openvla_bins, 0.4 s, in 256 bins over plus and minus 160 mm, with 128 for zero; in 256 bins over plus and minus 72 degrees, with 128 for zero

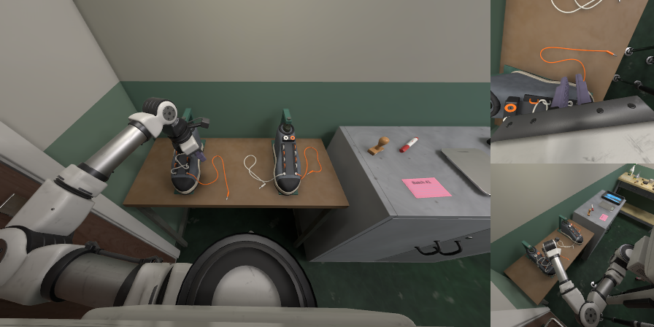R -165 -27 617, 26 49 83, 50 67 -55, 15. Base. Camera 602, 0 -63 -77

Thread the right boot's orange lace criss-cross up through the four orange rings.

152 150 131 127 162 183 34 128 128 128
